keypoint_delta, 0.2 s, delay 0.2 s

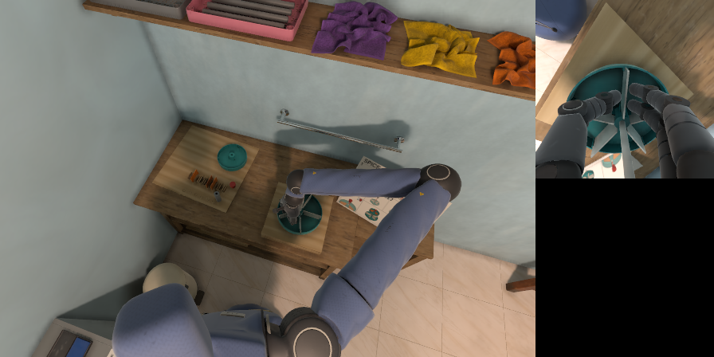R 96 1239 488, -2 99 13, -31 -13 94, 11, tips 0 -17 176, 15 16 178, -15 16 178. Base. Camera 1371, 0 88 48, 100 0 0

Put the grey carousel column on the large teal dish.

R496479502506504478491498521t500489500i500511500m500511500 B500500500
